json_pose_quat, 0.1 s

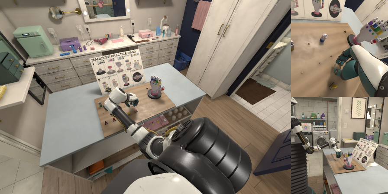R 472 -373 55, 0 0 -100, 17 -99 0, 16, tips 15 31 124, 21 62 126, 3 62 125, -13 54 122, -27 56 109. Base. Head -48 46. Camera 56 -63 677, 45 -52 -73, -74 -67 2
{"arm": {"position": [0.472, -0.373, 0.055], "rotation": [0.001, -0.996, -0.085, 0.001], "gripper": 0.016, "thumb": [0.015, 0.031, 0.124], "index": [0.021, 0.062, 0.126], "middle": [0.003, 0.062, 0.125], "ring": [-0.013, 0.054, 0.122], "little": [-0.027, 0.056, 0.109]}, "base": [0.000, 0.000, 0.000], "head": [-0.836, 0.799]}

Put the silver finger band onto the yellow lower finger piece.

{"arm": {"position": [0.464, -0.400, 0.098], "rotation": [0.002, -0.997, -0.083, 0.002], "gripper": 0.001, "thumb": [0.016, 0.043, 0.121], "index": [0.020, 0.053, 0.124], "middle": [0.004, 0.058, 0.124], "ring": [-0.013, 0.055, 0.122]}, "head": [-0.833, 0.799]}
